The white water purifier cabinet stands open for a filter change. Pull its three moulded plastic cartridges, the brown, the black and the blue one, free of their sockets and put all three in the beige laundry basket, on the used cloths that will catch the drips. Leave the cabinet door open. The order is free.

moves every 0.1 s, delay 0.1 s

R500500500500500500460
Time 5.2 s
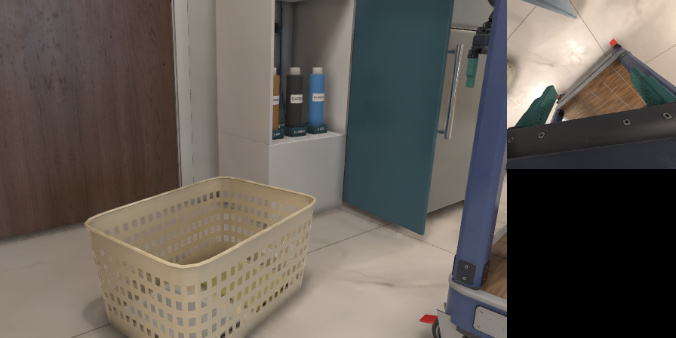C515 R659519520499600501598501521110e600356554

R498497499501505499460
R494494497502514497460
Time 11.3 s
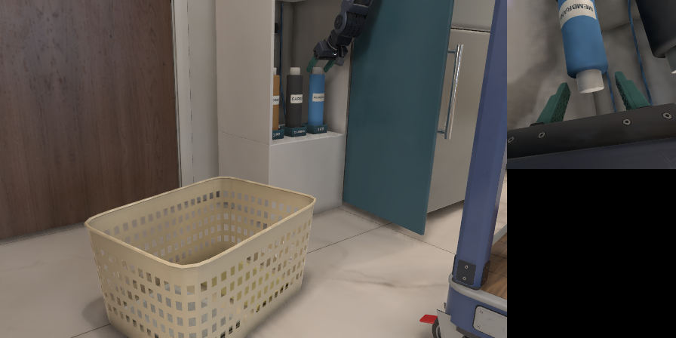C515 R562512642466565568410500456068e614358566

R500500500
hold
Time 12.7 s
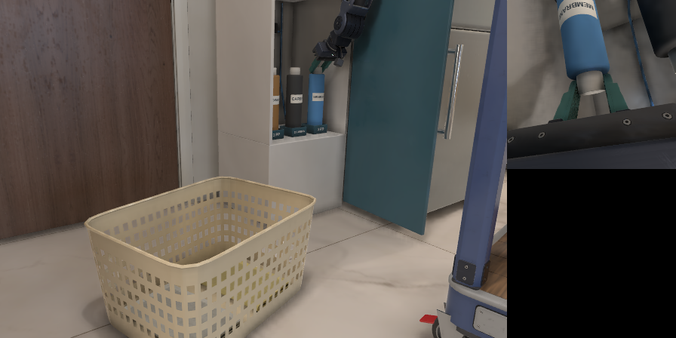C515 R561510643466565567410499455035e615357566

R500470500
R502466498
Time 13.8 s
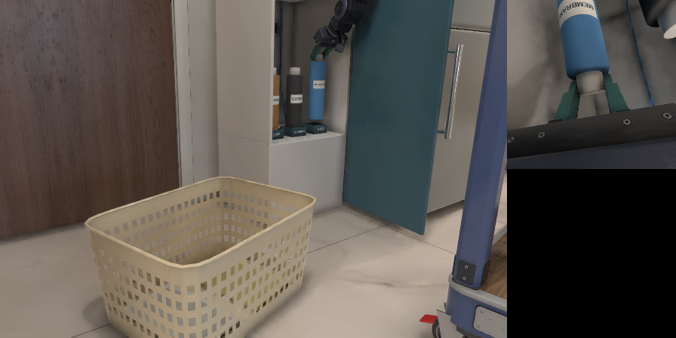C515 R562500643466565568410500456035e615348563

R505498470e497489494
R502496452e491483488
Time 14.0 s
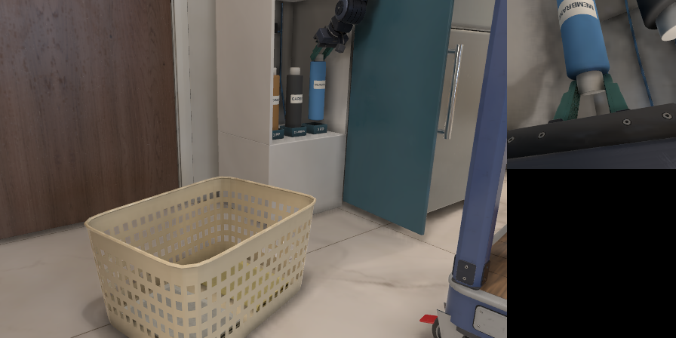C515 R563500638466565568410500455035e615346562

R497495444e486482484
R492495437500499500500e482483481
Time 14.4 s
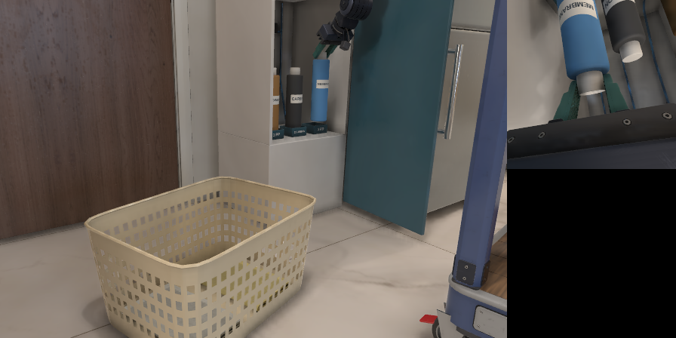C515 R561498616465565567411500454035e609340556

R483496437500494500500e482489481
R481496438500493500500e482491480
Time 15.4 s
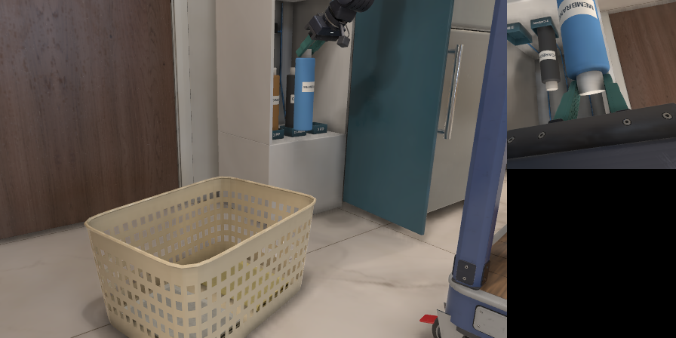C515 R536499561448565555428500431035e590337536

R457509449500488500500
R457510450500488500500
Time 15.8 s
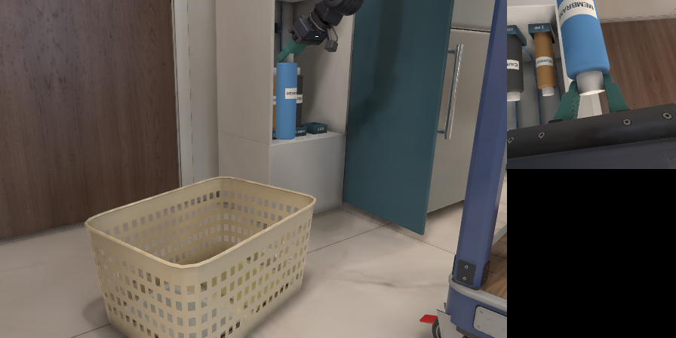C515 R520502543440565547439500421035e581342527

R459514449500489500500
R459517449500489500500
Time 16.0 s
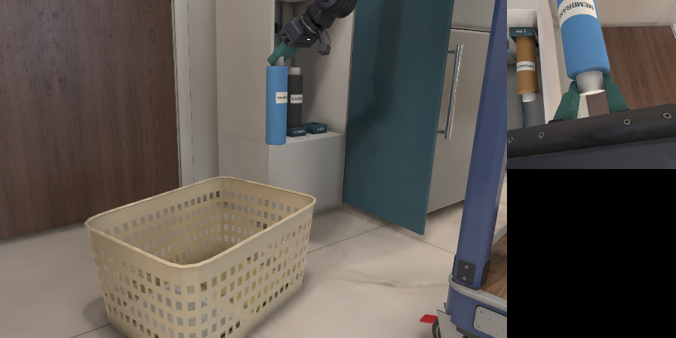C515 R512505533437565542444500417035e577345522

R461520451500490500500
R461524453500490500500
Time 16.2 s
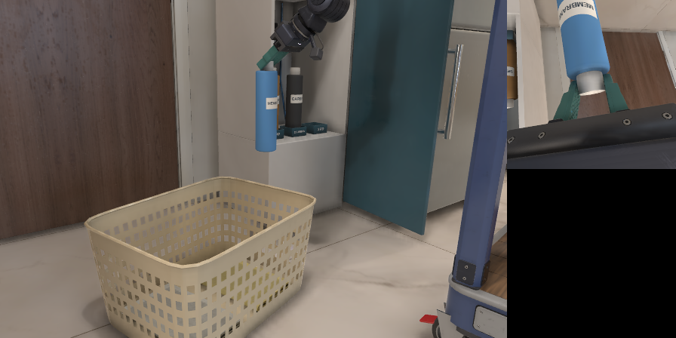C515 R505509524434565538450500413035e573349517

R462528455500491500500
R464535458500492500500e482539479
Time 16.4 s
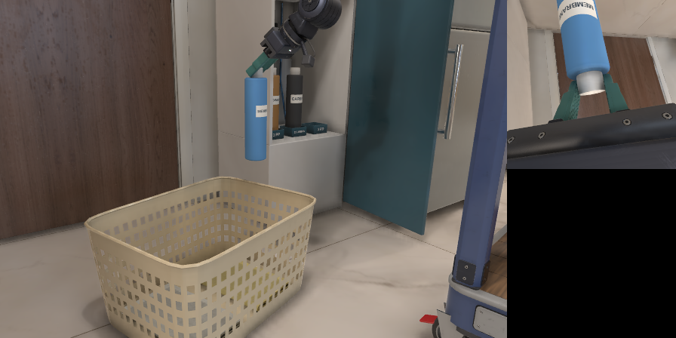C515 R498514516432565534455500411035e569355512

R467541462500493500500
R472548470499494500500
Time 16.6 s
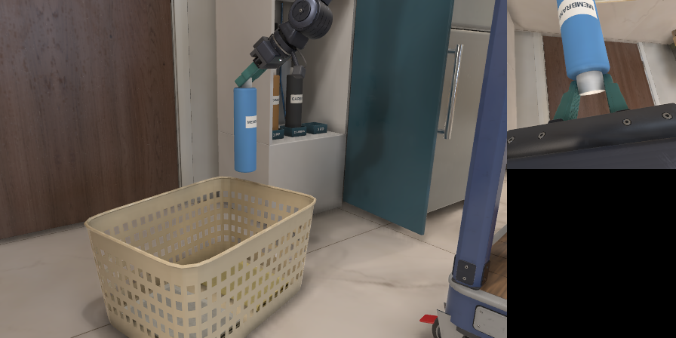C515 R491521509431565531459500409035e565363508

R477553475
R482558483500498500500
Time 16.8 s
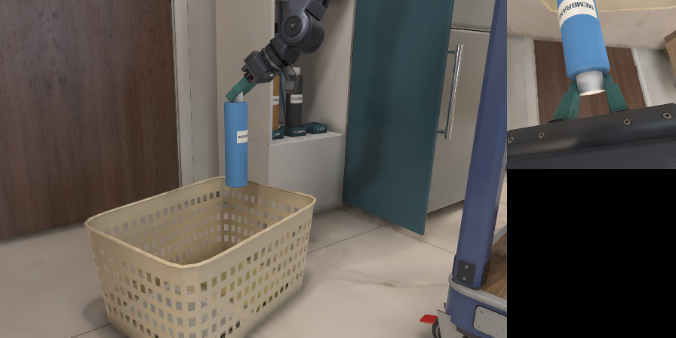C515 R487531504430565528462500407035e563373505

R486561486
R490563492
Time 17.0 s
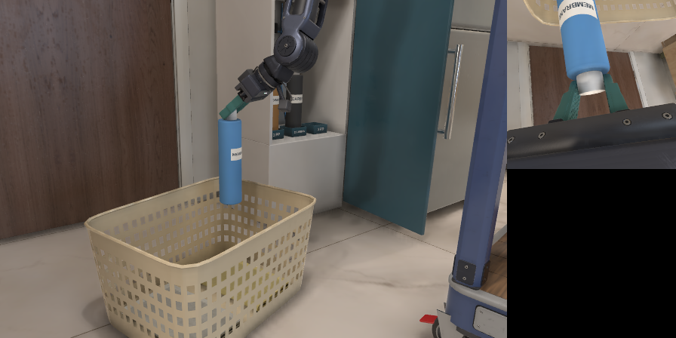C515 R483542501430565528463500407035e561385502

R493563494
R495562497
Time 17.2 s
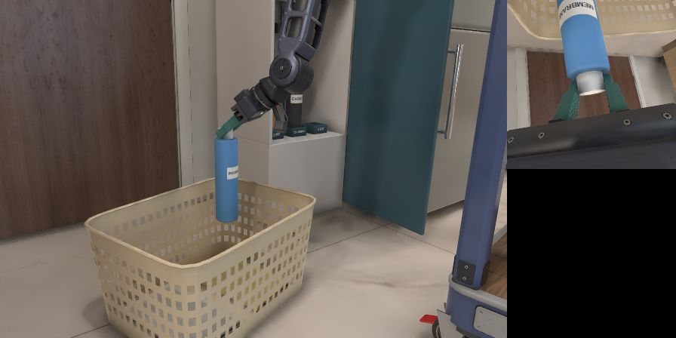C515 R482554499430565528463500407035e561397499

R496559498e508562491
R498553499
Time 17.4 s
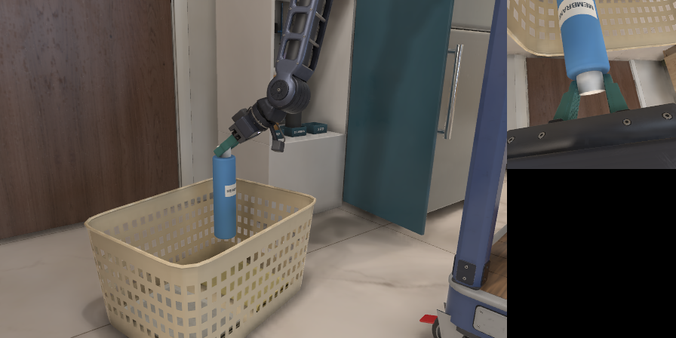C515 R481565499430565528463500407035e562409497

R499547500
R500539501
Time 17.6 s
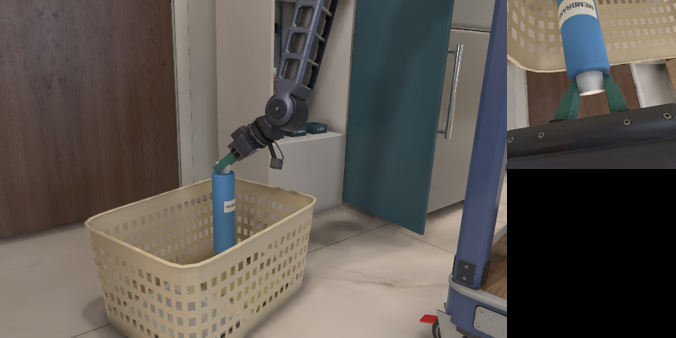C515 R480574498430565528463500407035e564418495

R500532501
R500523501
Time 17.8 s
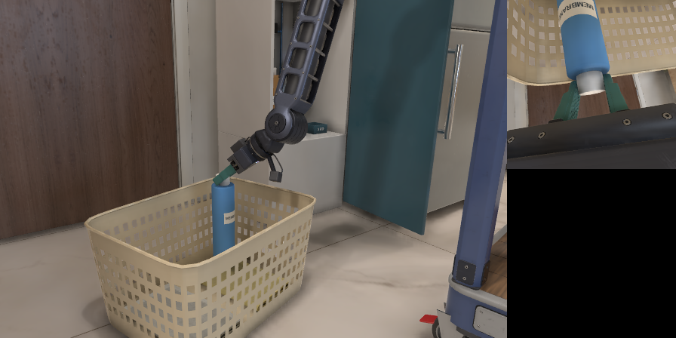C515 R480581498430565528463500407035e566426494

R500516501
R501508501
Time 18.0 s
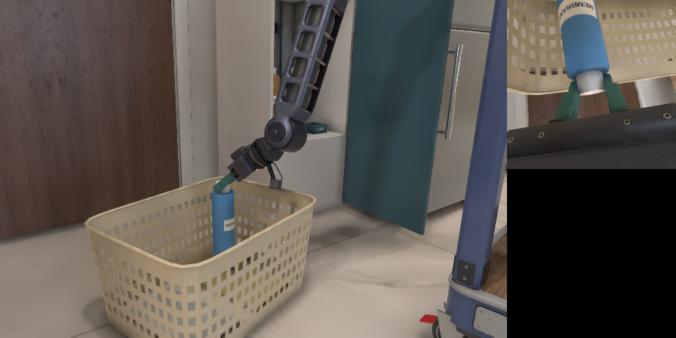C515 R480584499430565528463500407035e567429492

R501503500
hold
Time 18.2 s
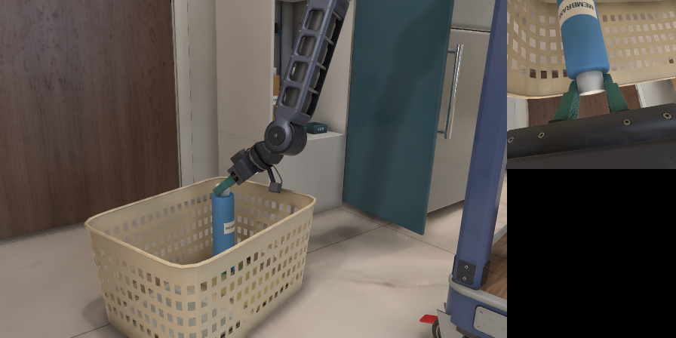C515 R480585499430565528463500407035e567430492

hold
R500501500500500500533
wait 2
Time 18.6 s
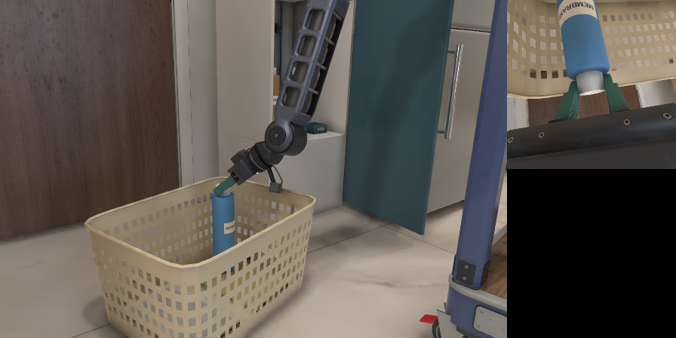C515 R480585499429565528463500407035e567431492

hold
R500500500
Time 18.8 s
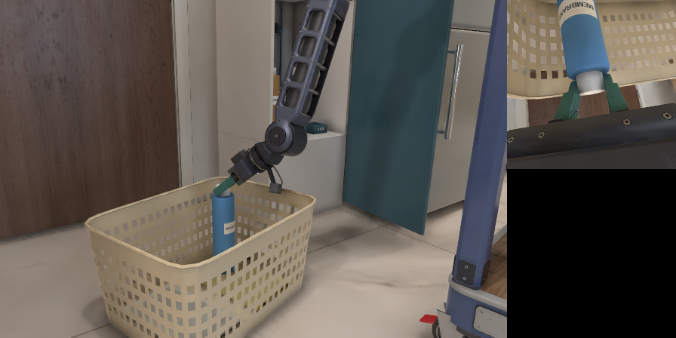C515 R480585499429565528463500407058e567431492

hold
hold
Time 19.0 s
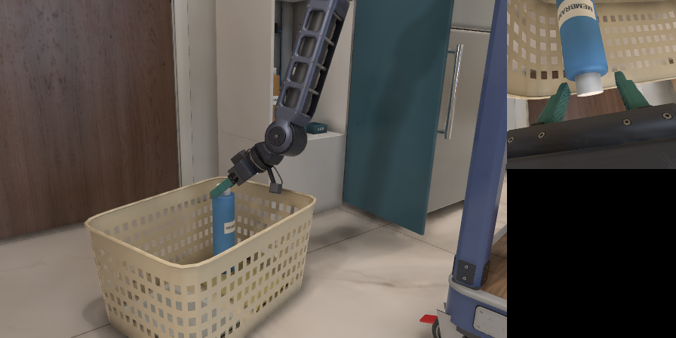C515 R480585499430565528463500407068e567431492

hold
hold
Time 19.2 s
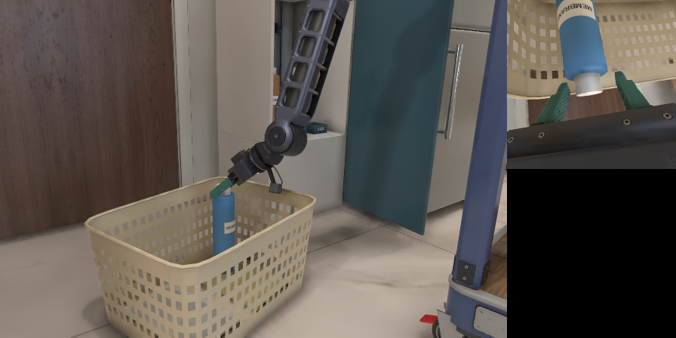C515 R480585499430565528463500407068e567431492

hold
R508487500
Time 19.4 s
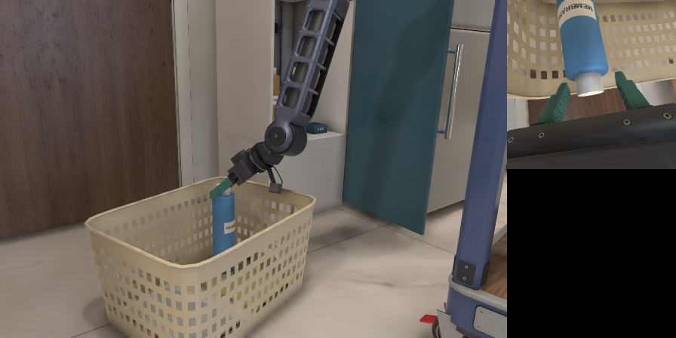C515 R480585499430565528463500407068e567431492

R516474502
R525460509
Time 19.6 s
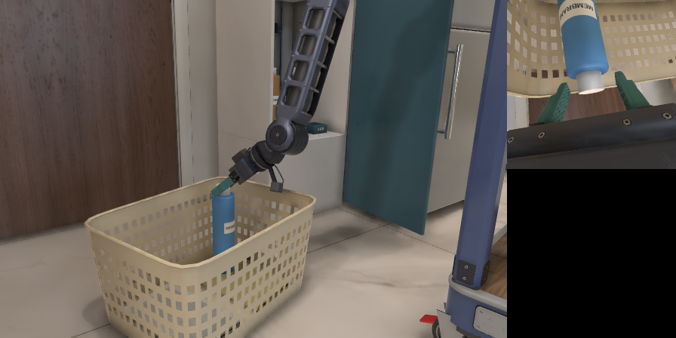C515 R483581499429565528463500407068e566425494

R531456517
R534454525500502499500
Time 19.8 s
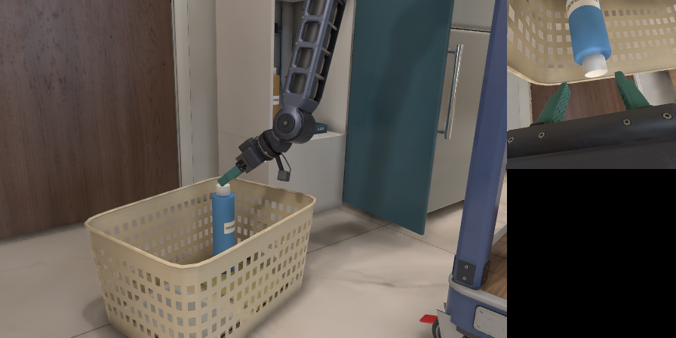C515 R488573501429565528463500407068e565416499

R536455530500503499500e504448537
R535458535500505499500e507452537
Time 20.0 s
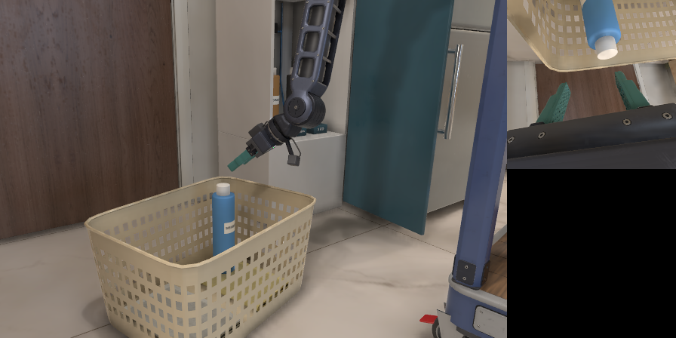C515 R494565506430565529461500408068e565406505

R536460540500506500500e510455536
R534462542499507500500e511458532
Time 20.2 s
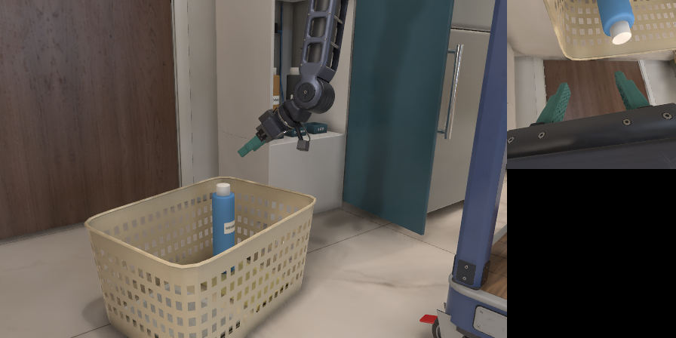C515 R501557513432566532458500409068e567397512

R534464545500508500500e513461532
R532467548500509499500
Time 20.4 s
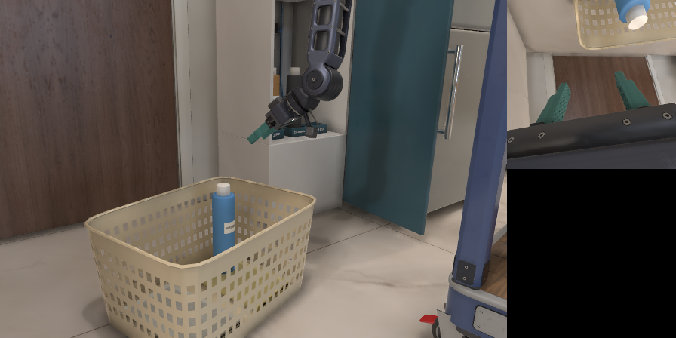C515 R507551521433566535454500411068e569390518

R532470550500509499500
R531471551500509500500
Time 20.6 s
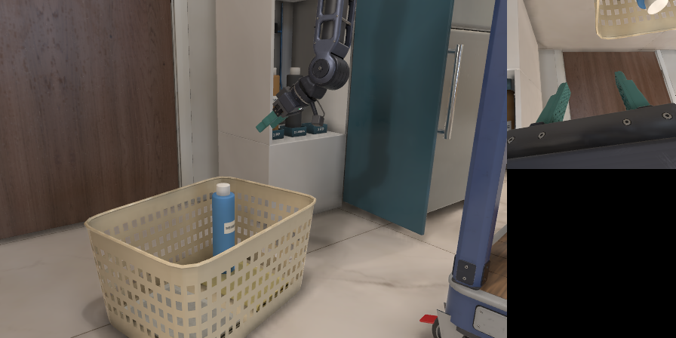C515 R515544533436566539448500415068e572384524

R531471551500510500500
R530471551500510500500
